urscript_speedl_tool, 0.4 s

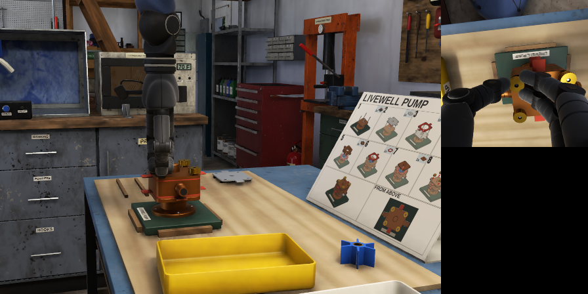R -113 196 976, 0 100 0, -15 0 99, 12, tips 0 -18 176, 15 16 177, -15 17 178. Base. Camera 331, 0 16 99, 100 -1 0

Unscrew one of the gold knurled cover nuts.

speedl(in_tool([-0.004, -0.001, 0.000, 0.01, 0.00, -1.82]), a=5)
rq_move(255)
set_thumb([0.000, 0.003, -0.002])
set_index([0.000, 0.000, 0.000])
set_middle([0.000, 0.000, 0.000])
set_base([0.000, 0.000, 0.000])
